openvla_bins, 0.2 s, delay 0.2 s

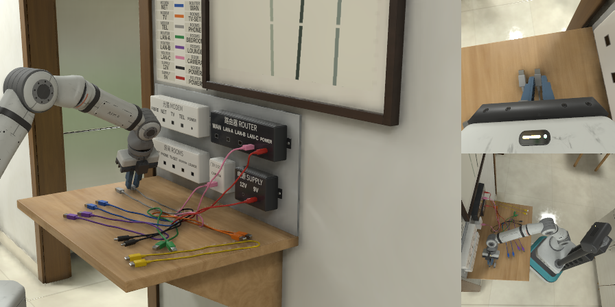R -287 87 1969, -24 75 62, 86 -13 50, 14. Base. Camera 564, 0 -97 -23

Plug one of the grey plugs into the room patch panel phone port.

130 109 123 128 153 136 1 128 128 128
